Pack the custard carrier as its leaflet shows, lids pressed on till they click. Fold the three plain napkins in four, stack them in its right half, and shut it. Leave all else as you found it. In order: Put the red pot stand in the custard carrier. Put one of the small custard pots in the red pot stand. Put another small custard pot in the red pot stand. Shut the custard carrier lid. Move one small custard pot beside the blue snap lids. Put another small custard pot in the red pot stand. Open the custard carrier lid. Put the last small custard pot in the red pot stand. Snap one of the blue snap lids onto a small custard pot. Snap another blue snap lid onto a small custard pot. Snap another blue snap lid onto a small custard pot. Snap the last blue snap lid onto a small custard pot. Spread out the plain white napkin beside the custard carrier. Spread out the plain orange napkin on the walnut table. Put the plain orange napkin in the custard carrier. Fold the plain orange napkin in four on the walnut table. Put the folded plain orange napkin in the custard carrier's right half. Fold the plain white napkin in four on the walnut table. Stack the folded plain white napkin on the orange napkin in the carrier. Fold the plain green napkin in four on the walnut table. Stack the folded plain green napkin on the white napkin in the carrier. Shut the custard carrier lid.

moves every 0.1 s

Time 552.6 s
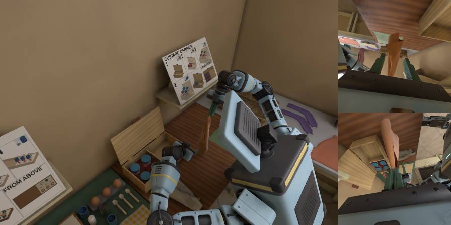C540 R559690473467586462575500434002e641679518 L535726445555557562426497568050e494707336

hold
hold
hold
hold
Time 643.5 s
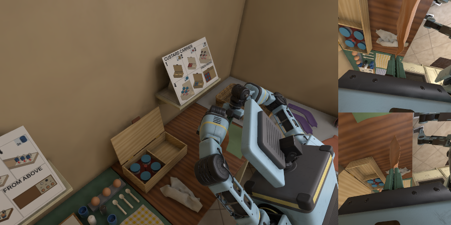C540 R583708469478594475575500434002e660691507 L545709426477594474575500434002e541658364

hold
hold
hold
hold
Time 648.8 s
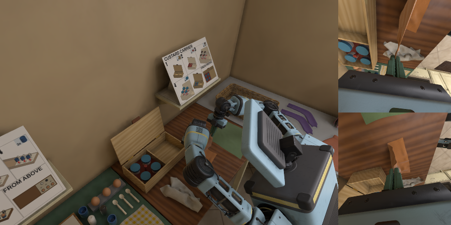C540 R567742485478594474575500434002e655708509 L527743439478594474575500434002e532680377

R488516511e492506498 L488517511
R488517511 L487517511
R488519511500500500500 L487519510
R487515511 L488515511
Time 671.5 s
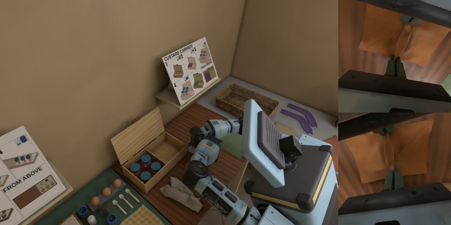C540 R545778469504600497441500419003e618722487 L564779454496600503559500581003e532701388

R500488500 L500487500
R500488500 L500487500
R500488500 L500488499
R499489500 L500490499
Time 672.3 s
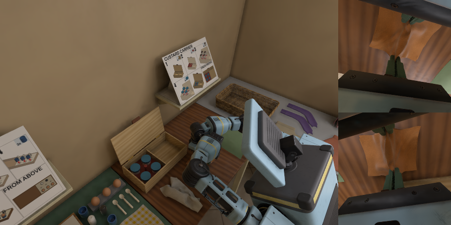C540 R545771469504600497441500419003e618718487 L564772454496600503559500581003e532697387

hold
hold
R500498500 L500498500
R500496500 L500496500500501500500
R500493499500501500500 L500493500
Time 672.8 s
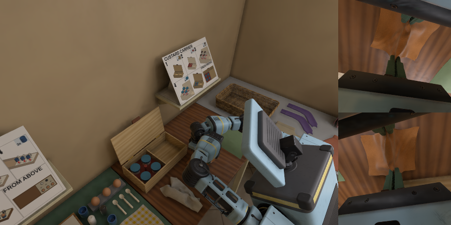C540 R545769469505600497441500420003e618718487 L564770454496600503560500580003e532696386

R500490499 L500490499501501500500
R499487500500502500500 L500487499501501500500
R499484500 L500485500500502501500
R500483500500502500500 L500483500500502501500
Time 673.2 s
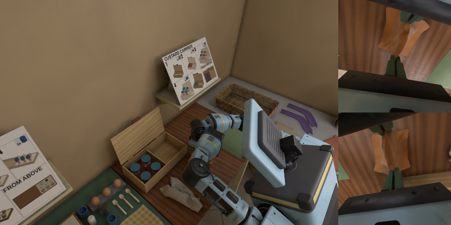C540 R544764469504600496439500421003e618715487 L564765454495600504561500579003e532694385

R500483500500503501500 L500482500501503500500
R500483500500504500500 L498483499501504500500
R501484500501506500500 L497484498500506500500
R501484501501509500500 L496484497500509501500e499490493
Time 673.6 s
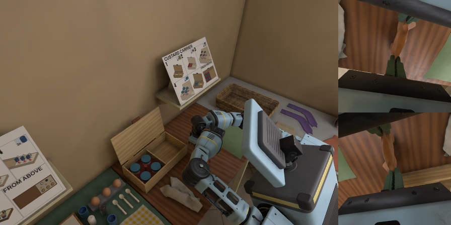C540 R545756469503600497432500426003e618711487 L563756453495600505567499574003e531691383

R501485502500511500500 L494485496500511501500
R501486502500513500500 L493486495500513501500
R501486502501514501500 L492486494501514500500
R502487502501515501500 L492487494501515500500
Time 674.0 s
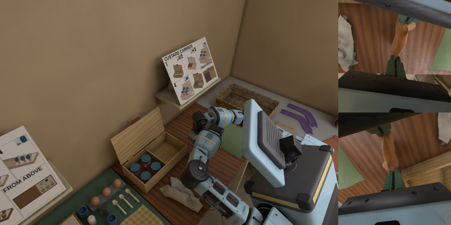C540 R545749470502600497419500441003e619708488 L560750451496600507581499559003e529688379

R502488502500515500500 L492488495500516501500
R502489502500515500500 L491489496500516501500
R503490501500516500500 L490491496500515500500
R503491500500516500500 L490492495500515500500e495497490
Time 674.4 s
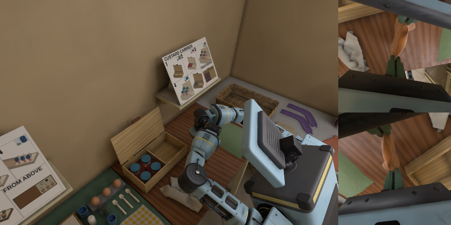C540 R546744471501600497407500463003e620705489 L556745449497600508593500537003e526688374

R503492499500516500500 L490492496501516500500
R503492499500516500500 L489492497501517500500
R503493499500517500500 L489493497500517500500
R503493499500517500500 L489492497500516501500
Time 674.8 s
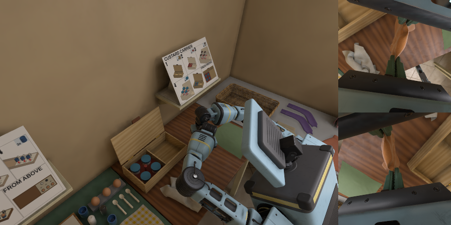C540 R548741470500600497401500488003e621703489 L551742448499599510599499512003e524688370

R503492499500516500500 L490492497501516501500
R503492499500516500500 L490492497501516501500
R503493498500516500500 L489493497500516501500
R503494498500516501500 L490494499500516501500
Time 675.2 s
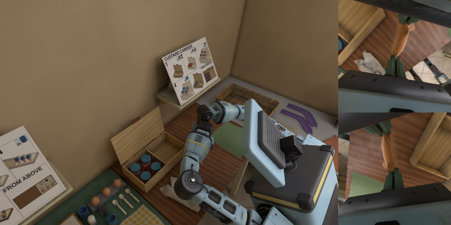C540 R549738469499600497401500512003e622701490 L547739446501599511599501487003e522689367

R503494497501517501500 L490494500501516501500e498500495
R502494496501517501500 L490494500501517501500e498499494
R502494495501516502500 L490494500501517502500
R502494495501516502500 L490494501501516502500
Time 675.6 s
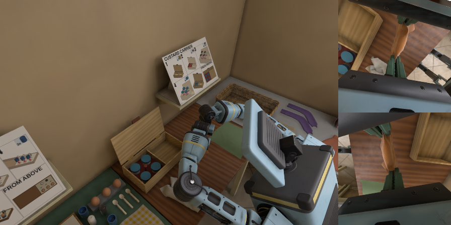C540 R550735468496600499407497537003e624700491 L542736447502599512593503462003e521689366

R503494496501516501500 L490495501501516502500
R502495496501516501500 L490495501501516501500
R502495495501515502500 L490495501501515501500
R502495496501513501500 L491495501501513502500
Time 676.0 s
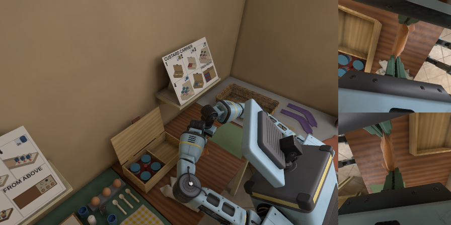C540 R551733466494600502417494556003e625698491 L538734447503599513583505444003e520691365

R502496498501511501500 L493496500501510502500
R501498498500507501500 L496498500501507501500
R501499499500504500500 L498499500500504500500
R501499500500502500500 L499499501500502500500
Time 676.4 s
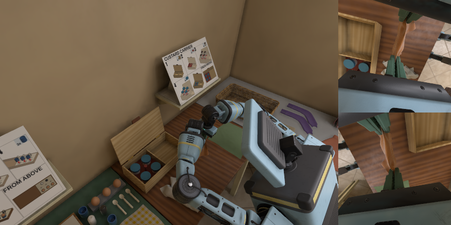C540 R552732465494600503425493566003e625697491 L536733447503599514575507434003e520691365

R500500500
R500500500
hold
hold
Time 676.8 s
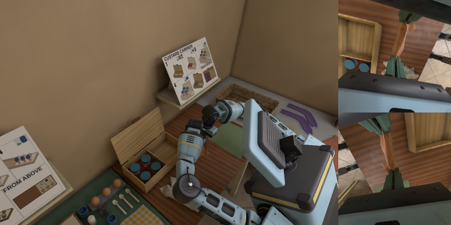C540 R552732465493600503425493566003e625697491 L536733447503599514575507434003e520691365

B504504500
B512512500
B519521500
B523525500
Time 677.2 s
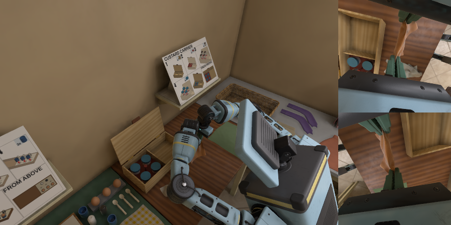C540 R543732464493600503425493566003e619697491 L528733447503599514575507434003e514691364

B523525500
B519521500
L502499500 B511513500
hold
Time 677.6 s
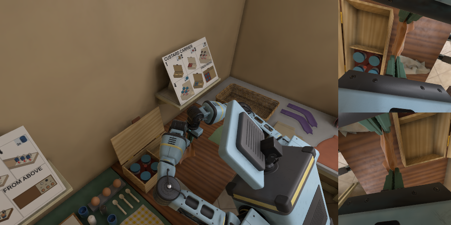C540 R532732463494600503425493566003e606697489 L516733445503599514575507434003e501691363

hold
hold
hold
hold
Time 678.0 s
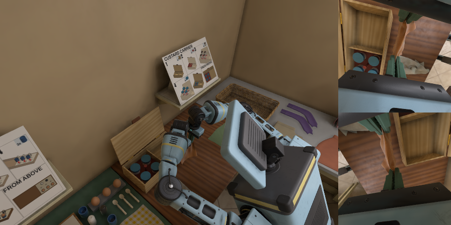C540 R533732463493600503425493566003e607697489 L518733445503599514575507434003e502691363

hold
hold
hold
hold
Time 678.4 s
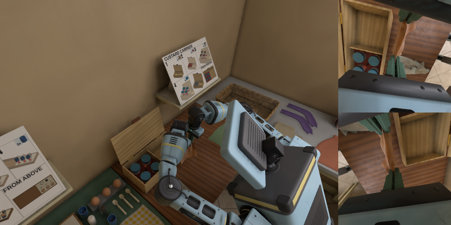C540 R533732463493600503425493566003e607697489 L518733445503599514575507434003e502691363

hold
hold
hold
hold
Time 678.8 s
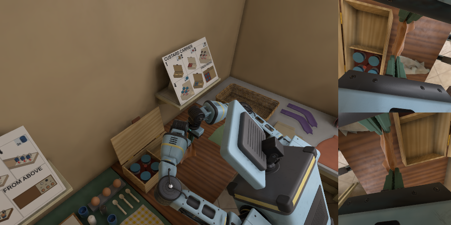C540 R533732463493600503425493566003e607697489 L518733445503599514575507434003e502691363

hold
hold
R499500501 L499500501
R497500503501500501500 L497500502501500501500
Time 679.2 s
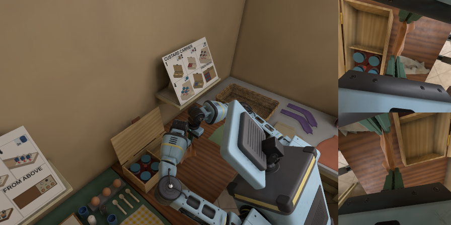C540 R533732463493600503425493566003e607697489 L517733445503599514575507434003e502691363

R494500505502500502500 L494500504502500502500
R493500506503500502500 L492500506502500502500
R490500508504500503500 L490500509503500503500
R487499510504500504500 L487500510504500504500
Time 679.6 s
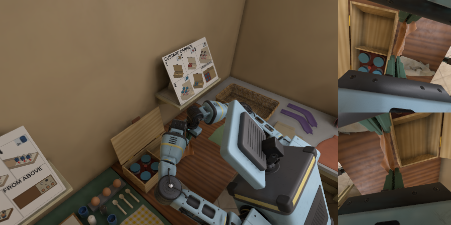C540 R529732466489599508426486565003e606696488 L513732449499598518575513435003e502692363

R485499512505500504500 L485500512505500505500
R484500514506500505500 L483500514505500506500
R483501515506500506500 L482501514506500506500
R482502515506500507500 L482501515507500507500
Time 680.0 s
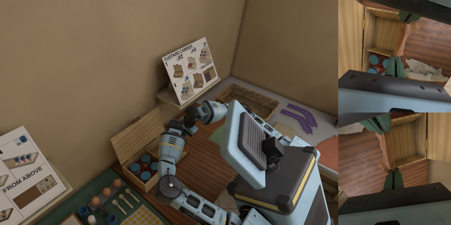C540 R521732472481597516427475564003e604696487 L506733455491596527573525436003e502693364

R482503515507501507500 L482502515507500507500e500500499
R482503515507500508500 L482503515507500508500e501498502
R482504515507500508500 L482504515507500508500
R482505516507500508500 L482505515507500508500
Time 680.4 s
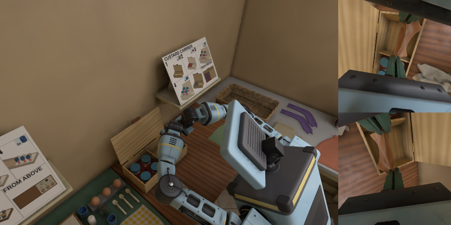C540 R513734479470592526431460561003e603697486 L498734461480591536569540439003e502693365

R482507515507500508500 L482507515506500508500
R483508514507500507500 L482508514506500507500
R484510514506500506500 L483510514506500506500
R484511514505500506500 L483511514505500506500
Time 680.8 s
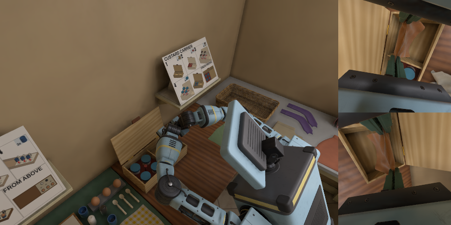C540 R507737485462586534435449557003e602700486 L491738467472585543565550443003e502697366

R485513514504500505500 L485513513504500505500
R486515513503500504500 L486515512503500504500
R486516512503500503500 L486515512503500503500
R487516511502500502500 L487516512503500502500
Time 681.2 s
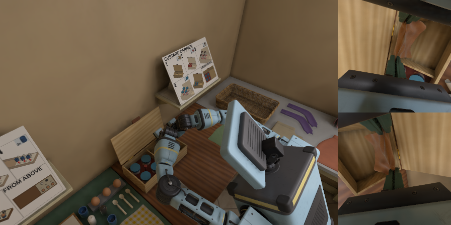C540 R499744491457581538439442554003e600704485 L484745474466581548561558446003e502701369

R489516510502500502500 L488515510502500502500e502506507
R491514509 L490515508501500502500
R493512506 L493511506
R495509505 L495510504
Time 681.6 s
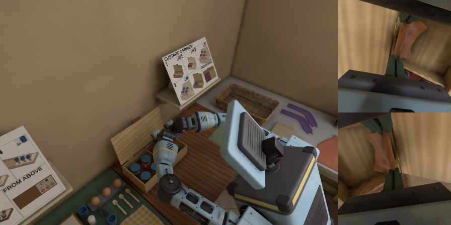C540 R495750494455580539440440553003e597709483 L480751477465580549560560447003e503705372

R496506504501500501500 L496507503
R498504502 L497505502
R499502501
hold
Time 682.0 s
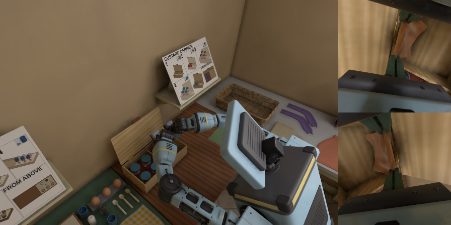C540 R494752495455580540440440552003e596710482 L479753478465580549560560447003e503706373

hold
hold
hold
hold
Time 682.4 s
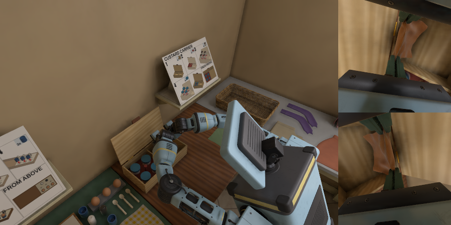C540 R494752495455580540440440552003e596710482 L479753478465580549560560447003e503706373

hold
hold
R500501501 L499501501501499500500
R498502502 L498502502
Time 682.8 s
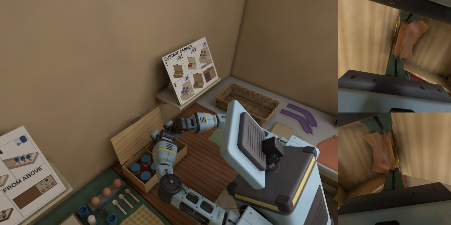C540 R494752496455580540440440553003e596710482 L479753478465579550560560448003e503706373

R496504503 L496503504
R495505504 L495504505500500501500
R496506505499500500500 L495506504
R497506503 L496506503500500500500
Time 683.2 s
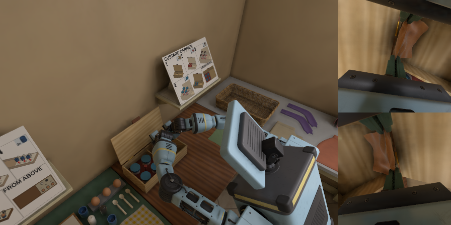C540 R492754497455580539440440553003e595711480 L477755480464579550560560448003e504708375

R499506500500500499500 L499506501
R502507498500500499500 L502507498499500499500
R504507496499500499500 L504507496
R506506496498500498500 L506505496499500498500
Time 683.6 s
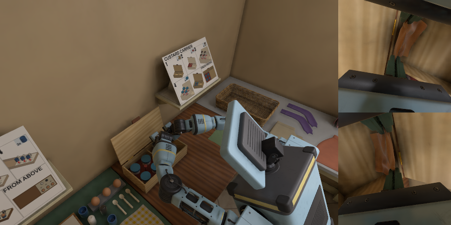C540 R493757496456581538439442554003e595713480 L478758479465580549561559447003e504709375

R506504495498500498500 L506505495498500498500
R507504494498500498500 L506504494498500498500
R507504494498500498500 L507504493498500498500
R507503494498500498500 L507504493498500497500
